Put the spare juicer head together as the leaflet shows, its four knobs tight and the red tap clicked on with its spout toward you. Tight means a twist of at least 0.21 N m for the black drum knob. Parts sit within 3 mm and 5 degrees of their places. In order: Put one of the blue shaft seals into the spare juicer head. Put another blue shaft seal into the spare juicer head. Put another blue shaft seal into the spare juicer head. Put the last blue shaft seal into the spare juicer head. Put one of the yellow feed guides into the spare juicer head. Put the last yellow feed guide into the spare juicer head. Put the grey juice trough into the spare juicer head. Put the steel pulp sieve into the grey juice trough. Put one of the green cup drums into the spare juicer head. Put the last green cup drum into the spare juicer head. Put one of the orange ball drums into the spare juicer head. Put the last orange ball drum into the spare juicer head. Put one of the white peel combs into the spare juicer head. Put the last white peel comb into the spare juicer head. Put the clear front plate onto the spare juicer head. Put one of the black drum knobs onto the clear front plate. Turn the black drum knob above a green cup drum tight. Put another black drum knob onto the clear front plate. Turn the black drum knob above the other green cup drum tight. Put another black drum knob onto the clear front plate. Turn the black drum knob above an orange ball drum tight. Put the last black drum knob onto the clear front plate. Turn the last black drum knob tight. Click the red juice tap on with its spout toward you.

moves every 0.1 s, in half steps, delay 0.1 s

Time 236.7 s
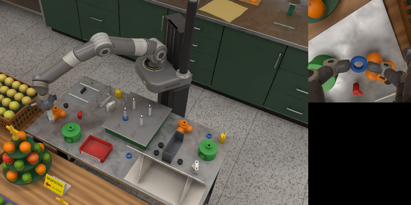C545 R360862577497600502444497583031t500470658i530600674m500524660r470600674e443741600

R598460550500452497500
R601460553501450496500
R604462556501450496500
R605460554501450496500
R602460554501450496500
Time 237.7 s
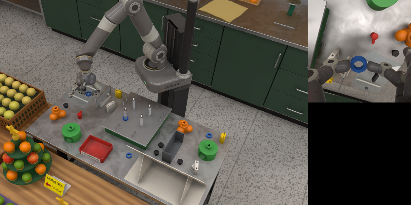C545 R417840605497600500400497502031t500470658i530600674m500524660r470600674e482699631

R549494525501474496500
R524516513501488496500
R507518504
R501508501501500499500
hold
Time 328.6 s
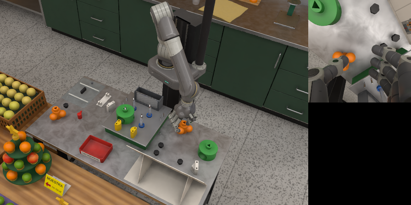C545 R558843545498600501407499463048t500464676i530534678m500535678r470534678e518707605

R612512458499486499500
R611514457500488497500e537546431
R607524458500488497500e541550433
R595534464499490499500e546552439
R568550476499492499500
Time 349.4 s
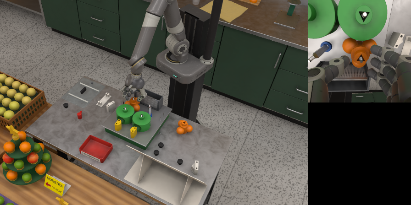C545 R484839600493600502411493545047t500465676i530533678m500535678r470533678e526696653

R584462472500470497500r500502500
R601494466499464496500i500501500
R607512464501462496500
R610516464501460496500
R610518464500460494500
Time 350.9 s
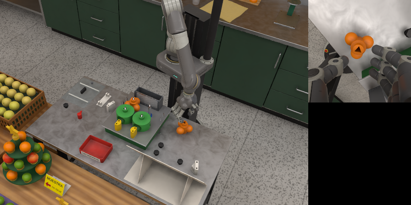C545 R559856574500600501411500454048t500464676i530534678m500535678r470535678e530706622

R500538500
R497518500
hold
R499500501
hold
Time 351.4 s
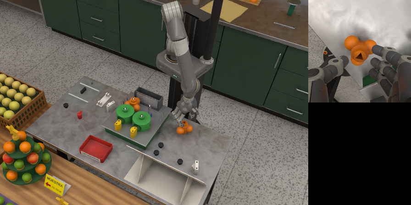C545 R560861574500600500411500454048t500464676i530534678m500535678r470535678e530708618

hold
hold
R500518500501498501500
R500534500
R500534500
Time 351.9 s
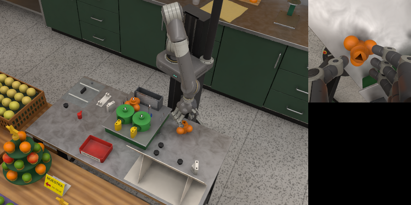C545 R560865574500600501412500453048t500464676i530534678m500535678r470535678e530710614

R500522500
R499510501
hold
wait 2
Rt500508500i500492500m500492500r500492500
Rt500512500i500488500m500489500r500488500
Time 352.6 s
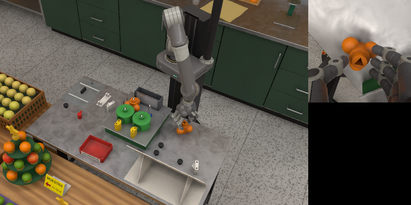C545 R559868574500600501412500453048t500464676i530534678m500535678r470535678e531712612

Ri500488500m500489500r500488500
Rt500511500i500489500m500489500r500489500
Rt500501499i500501500m500501500r500501500
Rt500505497i500501499m500498499r500501499
R500502500t500510495i500500498m500495497r500500498
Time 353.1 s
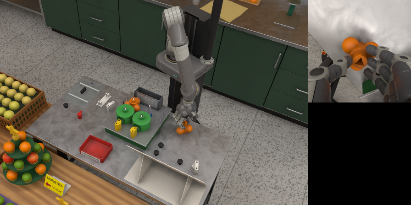C545 R559868574500600501412500453031t500473676i530522678m500527679r470522678e531712612

Rt500511496
Rt500511497i500495499m500491498r500495499
Rm500489498
Rt500508498
Rt500508498i500498500m500487497r500498500
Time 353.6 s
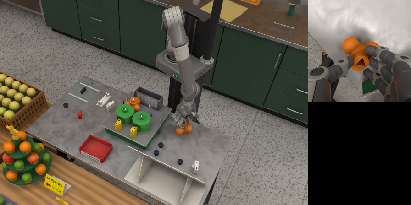C545 R559868574500600501412500453029t500477674i530519676m500529678r470519676e531712612

Rt500509498m500486497
R499486501i500499500r500499500
R497460500
R484430504500506500500t500510497i500498500m500485496r500498500
R462408509499516501500
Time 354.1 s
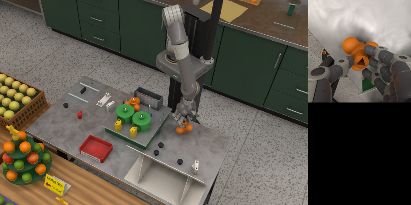C545 R559862574500600501411500454029t500477675i530517676m500529679r470517676e530707620

R439408514499526501500e494450606
R419418520500536503500
R408426522501540504500
R406428521501540504500
R405428522501540504500t500510497i500499500m500484496r500499500
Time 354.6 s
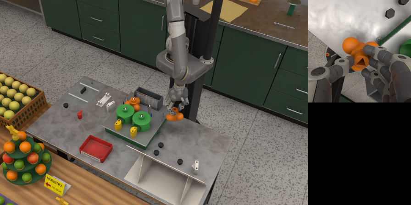C545 R539839579497600500402497482029t500477675i530515676m500529679r470516676e535696648

R405428522501542504500
R406430521501542504500
R409432521501538504500
R416446520503534503500t500511497m500483495
R432470516503528503500
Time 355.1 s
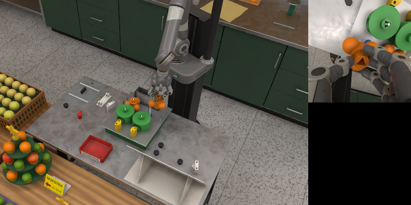C545 R514820586494600501402494520029t500477675i530515676m500529679r470515676e546693660

R453496509501520504500
R480518502
R496520501
hold
R500500500500500500500
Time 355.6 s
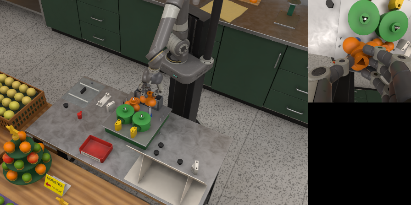C545 R506821588493600503405492531028t500477676i530515676m500529679r470515676e543693659

hold
hold
R501510501499502499500
R504520504
R503530503499502499500
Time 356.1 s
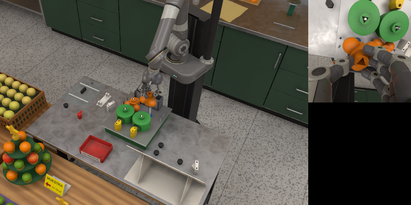C545 R506823588494600503405493532028t500477676i530515676m500529679r470515676e541694658

R501538501
R500544500
R500544500
R500544500i500499500m500482495r500499500
R500546500
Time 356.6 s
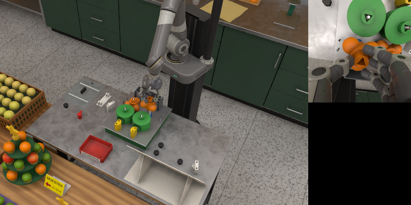C545 R506834588495600502406494532028t500477676i530515676m500529679r470515676e532695651

R500548500
R500546500
R500538503
R500526503
R501512501
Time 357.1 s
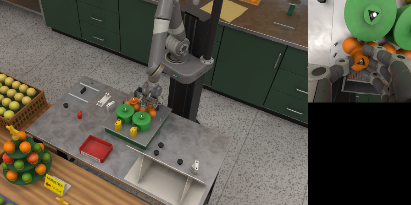C545 R507846588495600502405494532028t500477676i530514676m500529679r470514676e524699644

hold
hold
R499500501t500508498m500486496
R497502500t500503499m500495499
Rt500499500i500501500m500501500r500501500
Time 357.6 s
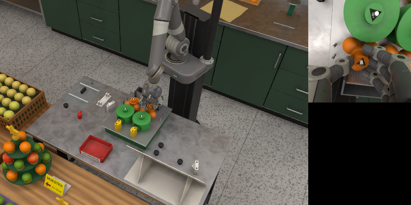C545 R507848588494600502406494532029t500477676i530514676m500529679r470514676e524699643

Rt500498500i500502500m500502500r500502500
Rt500497500i500504500m500503500r500504500
Rt500496500i500505500m500504500r500505500
Rt500489499i500515501m500508499r500514501
Rt500497500i500507502m500497499r500506502
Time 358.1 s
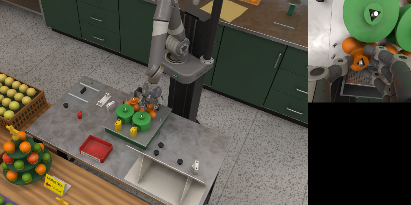C545 R506848588494600502406494532039t500472676i530520676m500534679r470520676e523699643

R500480500t500492500i500513502m500503499r500513502
R499452501500498500500t500487500i500516501m500509499r500517501
R477438511499486499500t500482500i500521500m500516499r500522500
R447438523500472497500m500512500
R420458533500460497500m500506500r500509500
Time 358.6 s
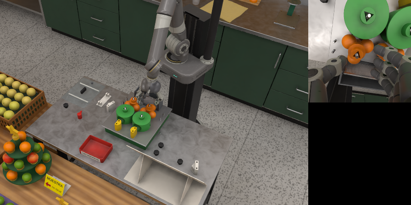C545 R501836591495600501403495522068t500455676i530544678m500546678r470544678e532695653

R400488541500450497500i500504500
R389508546503444497500
R385512547503442497500e436512509
R386512546501442499500e430516514
R387514547501444499500
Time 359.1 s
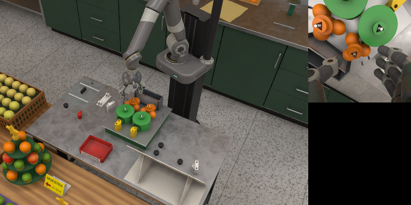C545 R471836603498600499405498470073t500451676i530547678m500547678r470547678e519697657

R390524545501444499500
R396542542501446499500
R412564538501454501500
R432584530501466501500
R456590518501476501500
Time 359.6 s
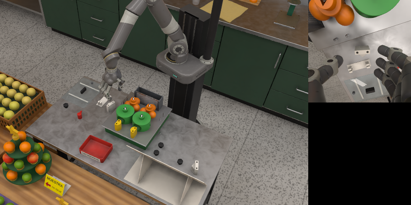C545 R446850615501600500428500431073t500451676i530547678m500548678r470547678e494708660

R477586508500488503500
R493568501500496503500
R500546497500498503500
R501526499
hold
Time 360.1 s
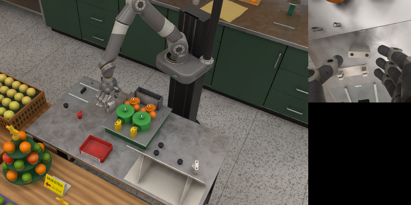C545 R442867616500600500432500426073t500451676i530547678m500548678r470547678e483717656

R501500499
hold
hold
hold
R501522501e484514498
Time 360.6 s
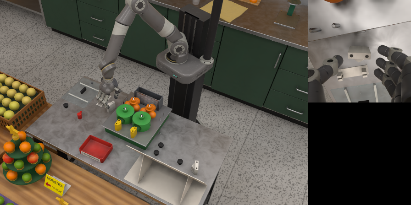C545 R442867616500600500432500426073t500451676i530547678m500548678r470547678e483717656

R503542500e473526490
R501542499e478524485
R501530499e485518487
R501514501e493510493
Re499502499
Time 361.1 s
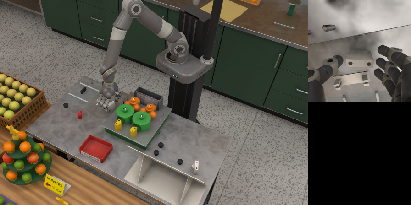C545 R443876616500600500432500426073t500451676i530547678m500548678r470547678e478722654

R500500500
hold
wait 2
Rt500508500i500492500m500492500r500492500
R500502500t500512500i500488500m500488500r500488500
Rt500512500i500488500m500488500r500488500
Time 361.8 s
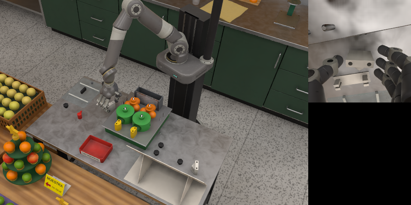C545 R443876616500600500432500426068t500453676i530544678m500545678r470544678e478722654

Rt500502500i500499500m500499500r500499500
Rt500504499i500500499m500498500r500499500
Rt500509497i500498499m500495498r500498499
Rt500513497i500495499m500492498r500495499
hold
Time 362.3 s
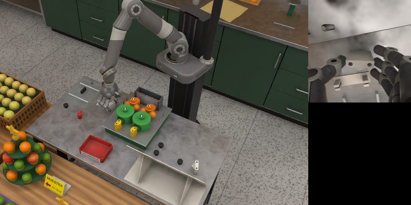C545 R443876616500600500432500426056t500461675i530537677m500540678r470536678e478722654

Rt500512498i500494500m500488498r500494499
Rm500486498
Ri500496500m500484498
Rt500511498i500497500r500497500
Rm500483498
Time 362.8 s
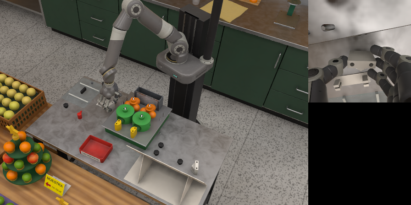C545 R443876616500600500432500426055t500464675i530530677m500542678r470530677e478722654

R500496500
R500472500
R500444500501502499500t500511498i500498500m500482497r500498500
R504418501500514500500
R510408499500530500500
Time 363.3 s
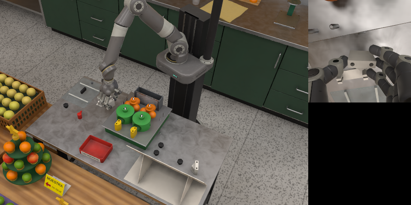C545 R443865616500600500429500430054t500464675i530527677m500542679r470527677e485716657

R517424500500552500500t500510498i500500499m500484497r500501500
R521450499500572500500t500509498i500501500m500486498
R521468499500580500500t500508498i500502500
R523478500500582500500r500501500
R523482500500582500500m500483497e531484489
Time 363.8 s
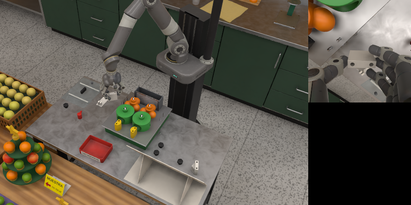C545 R448851616499600500401499488055t500464676i530528677m500542679r470528677e499706654

R523484500500580500500
R523488500500580500500
R524490499500580500500t500509498m500483497
R523492500501580501500t500510498i500499500r500499500
R523492500501580501500
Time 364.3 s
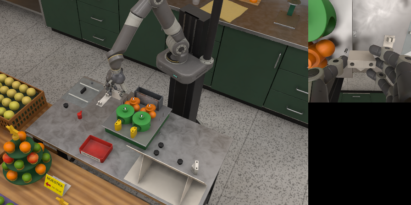C545 R455848616499600501421498562055t500464676i530528677m500542679r470528677e508703651

R523492500501582501500
R523492500501582501500
R523492500500580500500
R523492500500580500500
R523492500501580501500
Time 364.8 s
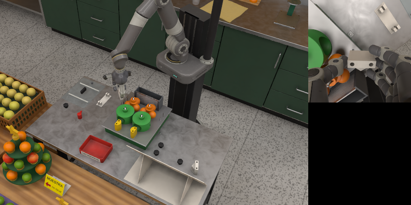C545 R461846616500600503489497599055t500464676i530528677m500542679r470527677e515700647

R523494500503580500500t500509498i500501500m500484497r500501500e517496500
R521500499501574499500e508498500
R517510500500562500500
R508520500500536500500
R503526500
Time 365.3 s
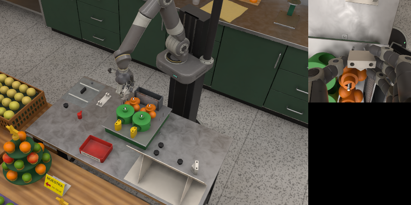C545 R466847616501600503548497588055t500464676i530528677m500542679r470528677e517700646

R499516501m500483496r500499500
R500504500
hold
hold
hold
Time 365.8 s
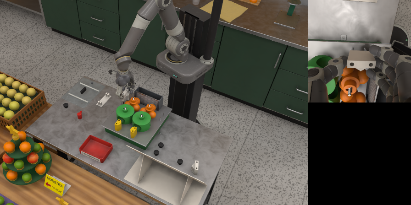C545 R466849615502600503548496588054t500464676i530529677m500541679r470527677e515701645

hold
R500500500
R497504500500502500500
R496508499
R497510497
R499510499499500501500
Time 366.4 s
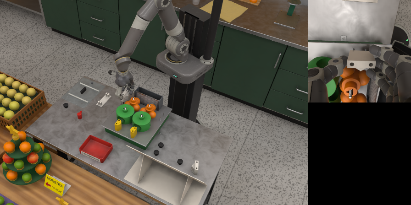C545 R466851615502600503548496587054t500464676i530529677m500541679r470527677e514702643

R500510500
R500510500
R500510500
R500508500
R500508500
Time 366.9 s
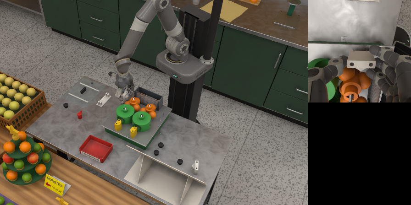C545 R465854615501600503548497587054t500464676i530529677m500541679r470527677e512703642

R500510500
R500510500
R501510501
R501510501
R500510500
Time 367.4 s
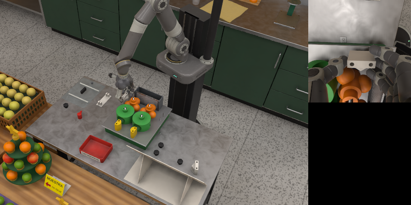C545 R466857615501600503548497588054t500464676i530529677m500541679r470527677e510704641

R500510500
R500508500
R500506500
hold
hold
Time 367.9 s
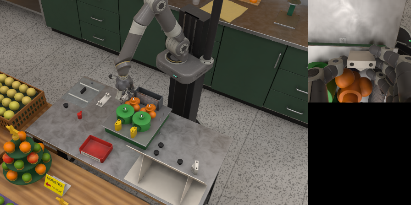C545 R466859615501600503548497587055t500464676i530529677m500541679r470527677e509705640

Rt500508499m500487498
R499498501t500503500m500496500
Rt500499500i500501500m500501500r500501500
Rt500498500i500502500m500502500r500502500
Rt500497500i500504500m500503500r500504500
Rt500496500i500505500m500504500r500505500
Rt500491500i500513501m500508500r500514501
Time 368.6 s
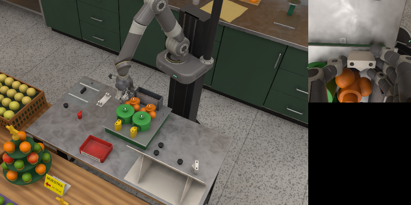C545 R465858615501600503548497587061t500460676i530532677m500545679r470531677e509705640

R500498500t500498500i500507501m500500499r500508501
R501478499t500492500i500513501m500506499r500514501
R501450499t500494500m500502499
R504418499m500501500
R507396493m500498500
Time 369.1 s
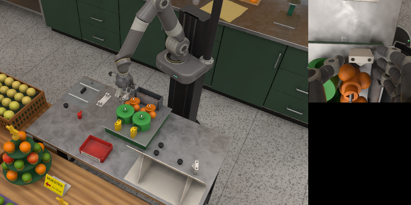C545 R466848615501600502548498587075t500452676i530546678m500550678r470546678e517700645

R525400474500498497500m500497500
R548420451500494497500
R566456430501492499500
R579492418500492500500
R582514412500492500500
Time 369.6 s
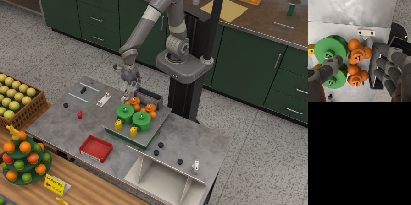C545 R479831600501600502544498590074t500451676i530547678m500548678r470547678e531696651

R584518414500492500500
R584520414499492499500
R584520414499490499500
R582520415499490499500
R581518417497492500500e497514453
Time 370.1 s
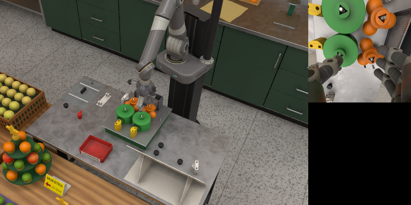C545 R502836576500600503536497593074t500451676i530547678m500548678r470547678e531699639

R574516424497492500500
R563514433499494499500e511516454
R561514439499494499500e529516452
R563516436497494500500e541518450
R568516432497492500500e543522447
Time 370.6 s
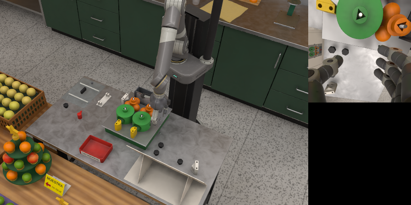C545 R521841557500600502530498595074t500451676i530547678m500548678r470547678e536703625

R572516425497492500500e546526444
R575518419497492500500e552532442
R581520417497492500500e553538440
R584520417499492499500e553542443
R582518415499492499500e556546446
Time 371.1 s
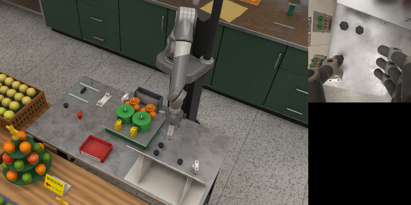C545 R542846534500600502523498597074t500451676i530547678m500548678r470547678e550713608

R581520417497490500500e570552449
R581520417497490500500e584560452
R582520415497492500500e590570455
R579526418497492500500e581578458
R573536426497492500500e556578457
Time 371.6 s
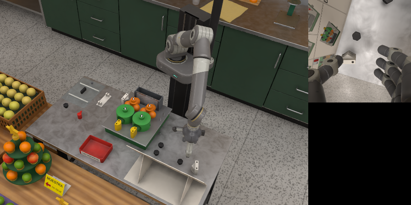C545 R564852510500600501515499599074t500451676i530547678m500548678r470547678e572732594

R555550444497494500500e537572464
R529562467e529562472
R510558485e516544482
R501542496
R497524500
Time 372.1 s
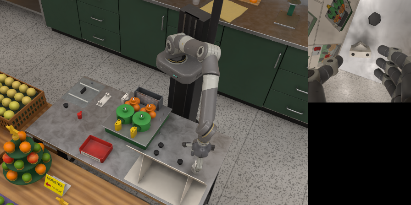C545 R573866501500600501512499599074t500451676i530547678m500548678r470547678e579748586

hold
R499500501
hold
hold
R500504500500498500500
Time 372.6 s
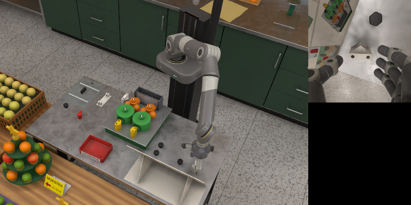C545 R572867501500600500512500599074t500451676i530547678m500548678r470547678e578748586

R500522503
R500538506500498500500
R500538503
R499528501
R499514501
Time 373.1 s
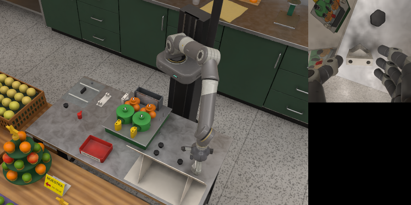C545 R573875502500600501511500599074t500451676i530547678m500548678r470547678e579752584

hold
R500500500
hold
Rt500504500i500496500m500496500r500496500
Rt500512500i500488500m500488500r500488500
R500502500i500488500m500488500r500488500
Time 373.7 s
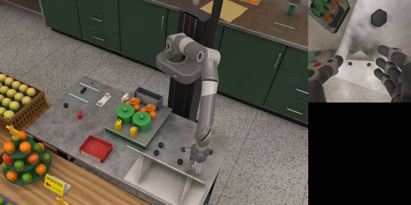C545 R573876502500600500511500599067t500454676i530544678m500544678r470544678e579752584

Rt500512500i500489500m500488500r500489500
Rt500503500i500499500m500499500r500499500
R499500501t500507498i500499499m500496499r500499499
Rt500512497i500498499m500493498r500498499
hold
